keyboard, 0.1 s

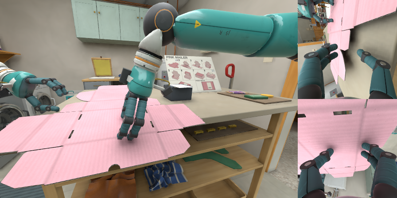R -62 131 260, -37 93 6, 25 16 -95, 70, tips 0 -44 145, 12 43 146, -12 43 147. L -319 99 366, 87 49 6, -49 87 -1, 48, tips 0 33 146, 12 -32 147, -12 -32 146. Base. Head -13 15. Camera 151, 0 25 97, 100 0 0

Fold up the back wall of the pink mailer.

L> d18 f1 w5
